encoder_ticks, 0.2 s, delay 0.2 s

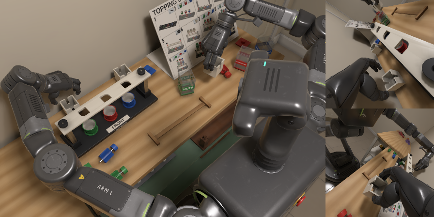R joints 108 66 -92 96 131 -87 -72, 420 -283 146, 0 0 -100, -23 97 0, 48, tips 15 16 124, 24 78 125, 7 79 125, -10 41 57, -22 41 51. L joints 100 28 -91 39 127 -76 -90, 670 217 112, 26 0 -97, 4 100 1, 68, tips 15 -5 124, 24 -88 125, 6 -88 125, -10 -40 66, -21 -39 59. Torso joints 230. Base. Camera -15 331 905, 43 -36 -83, -65 -76 -1
3275,2795,997,3135,3539,1063,1229,48,15,16,124,24,78,125,7,79,125,-10,41,57,-22,41,51,3183,2368,1015,2492,3489,1188,1026,68,15,-5,124,24,-88,125,6,-88,125,-10,-40,66,-21,-39,59,230,0,0,2048

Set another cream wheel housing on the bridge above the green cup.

3334,2638,1004,3073,3557,1099,1364,33,18,53,113,23,59,121,6,60,120,-10,43,56,-21,41,51,3184,2370,1015,2496,3489,1189,1028,68,15,-5,124,24,-89,125,6,-88,125,-10,-41,66,-21,-39,59,230,0,0,2048
